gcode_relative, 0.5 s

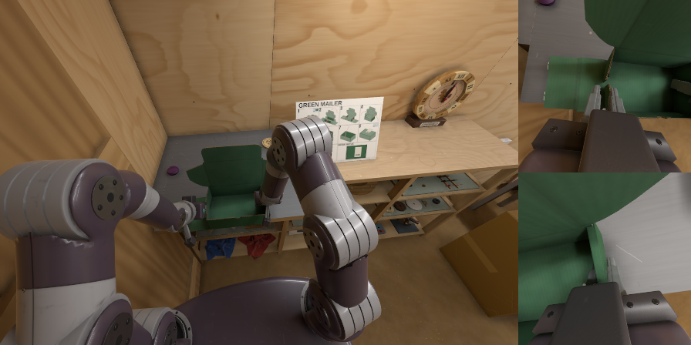R 460 -126 922, 43 -3 -90, -9 -100 -1, 13. L 430 123 1000, 59 -16 -79, -19 -98 6, 18. Base. Camera 18 -14 1612, 65 -13 -74, -19 -98 0

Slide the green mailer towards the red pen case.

T1 G91 G1 X-11.9 Y-94.1 Z0.3 A-0.1 B0.1 C-0.5 S4.9
T2 G91 G1 X-60.3 Y-35.9 Z-52.0 A-10.7 B-12.3 C-16.9 S0.0
